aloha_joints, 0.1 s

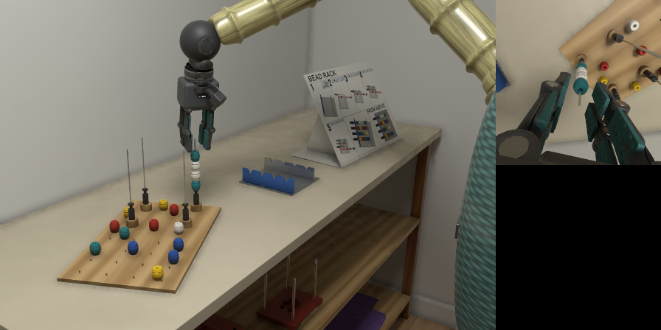R joints 134 19 45 94 -58 -65 88, 797 -65 185, 14 -9 -99, 56 83 1, 32. Torso joints 559. Base. Camera 97 914 541, 47 -82 -33, -87 -50 1
[2.331, 0.333, 0.789, 1.648, -1.009, -1.139, 1.534, 0.28, 0.559, 0.000, 0.000, 0.000]

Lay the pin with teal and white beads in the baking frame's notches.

[2.416, 0.259, 0.718, 1.743, -1.165, -1.058, 1.692, 0.28, 0.558, 0.000, 0.000, 0.000]
